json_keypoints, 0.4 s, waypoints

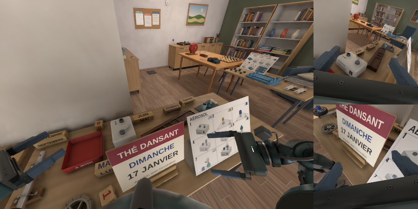R 285 -223 230, 36 79 -50, 93 -30 20, 110. L 328 295 294, 79 -60 -7, -60 -80 4, 110. Base. Camera 116 -9 585, 79 -8 -61, -10 -99 0
{"right": {"points": [241.3, -317.9, 289.9, 224.0, -203.8, 217.1, 345.2, -242.6, 243.5]}, "left": {"points": [232.2, 367.2, 302.9, 288.3, 242.9, 296.8, 366.7, 346.5, 292.1]}, "base": [0.0, 0.0, 0.000]}

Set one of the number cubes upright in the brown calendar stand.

{"right": {"points": [241.4, -317.9, 290.1, 224.0, -203.8, 217.2, 345.3, -242.7, 243.6]}, "left": {"points": [232.3, 367.2, 302.9, 288.3, 242.9, 296.9, 366.7, 346.5, 292.3]}, "base": [-32.9, -19.7, 0.000]}
